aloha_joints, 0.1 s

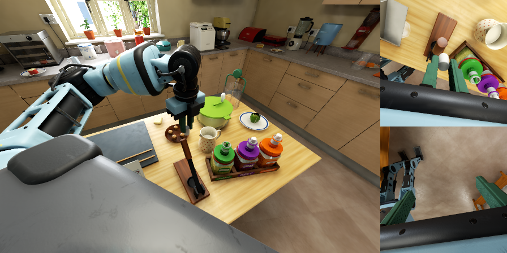R joints 17 103 9 116 -67 107 -151, 285 -460 351, -23 0 -97, 0 -100 0, 110. L joints 105 44 -77 116 -82 103 -42, 396 187 313, -2 0 -100, 90 -43 -2, 19. Torso joints 494. Base. Head 26 44. Camera 118 36 622, 65 32 -70, 44 -90 0
[1.828, 0.771, -1.336, 2.026, -1.424, 1.797, -0.738, 0.17, 0.291, 1.802, 0.151, 2.028, -1.162, 1.860, -2.643, 1.00, 0.494, 0.000, 0.000, 0.000, 0.456, 0.769]

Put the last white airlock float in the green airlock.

[1.866, 0.623, -1.416, 1.897, -1.447, 1.735, -0.766, 0.10, 0.289, 1.801, 0.150, 2.028, -1.162, 1.859, -2.643, 1.00, 0.495, 0.000, 0.000, 0.000, 0.457, 0.769]
